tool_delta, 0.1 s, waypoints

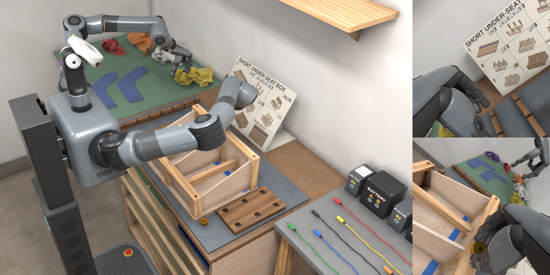R 75 981 1313, 0 100 -1, -58 1 82, 20, tips 17 28 123, 25 63 124, 6 65 124, -14 42 56. L -95 921 1648, 1 100 0, -83 0 -55, 54, tips 17 13 122, 24 -58 126, 6 -57 124, -12 -33 68. Base. Camera 1196, 0 62 78, 100 -1 0

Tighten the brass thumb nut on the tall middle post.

R500501499500500549486t502515495i499492498m500492497r500500500 L500500500500500500499t500499500i500500500m500500500r500499500 B500500500
